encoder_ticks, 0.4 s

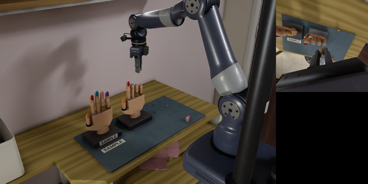R joints -2 36 67 0 75 -30, 578 17 291, 3 1 -100, 53 -85 1, 17. Torso joints 550. Base. Camera -308 746 745, 69 -56 -45, -64 -77 -3
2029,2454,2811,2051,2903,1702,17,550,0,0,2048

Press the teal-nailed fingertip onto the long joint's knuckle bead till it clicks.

2007,2450,2795,2050,2923,1527,0,550,0,0,2048
